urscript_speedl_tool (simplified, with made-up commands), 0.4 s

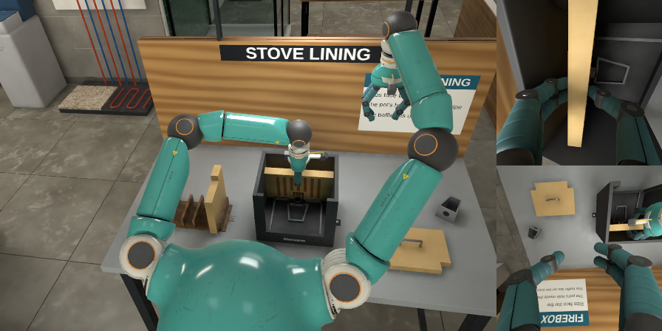R 315 622 879, 0 100 0, -99 0 17, 44, tips 0 -31 146, 12 30 146, -12 30 146. L 100 871 926, 5 95 32, -15 32 -94, 22, tips 0 20 145, 12 -19 146, -12 -20 147. Base. Camera 1038, -5 66 75, 100 7 0

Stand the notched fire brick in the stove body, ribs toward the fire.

right: speedl(in_tool([0.000, 0.000, 0.000, 0.00, 0.00, 0.00]), a=5)
right: rq_move(166)
right: set_thumb([0.000, 0.000, 0.000])
right: set_index([0.000, 0.000, 0.000])
right: set_middle([0.000, 0.000, 0.000])
left: speedl(in_tool([0.001, -0.029, -0.009, 0.41, 0.02, -0.01]), a=5)
left: rq_move(204)
left: set_thumb([0.000, 0.003, 0.000])
left: set_index([0.000, -0.009, 0.001])
left: set_middle([0.000, -0.010, 0.001])
set_base([0.000, 0.000, 0.000])
